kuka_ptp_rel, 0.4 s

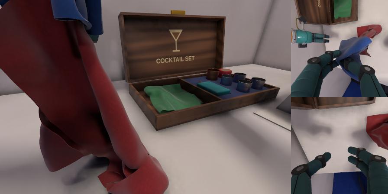R joints 112 41 -90 68 117 -79 -130, 554 -52 201, 2 17 -98, -100 4 -1, 37, tips 0 -28 145, 12 26 146, -12 27 146. L joints 131 45 -70 123 94 -90 101, 346 -19 336, 57 -8 -82, -81 12 -58, 0, tips 0 8 146, 12 -4 147, -12 -4 147. Torso joints 481. Base. Head -23 26. Camera 193 -36 208, 83 -35 -44, -39 -92 0

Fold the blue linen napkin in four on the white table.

R: GRIP(37.0)
L: PTP_REL {A1 -4.94, A2 4.78, A3 -0.80, A4 2.52, A5 1.23, A6 0.95, A7 -1.82}
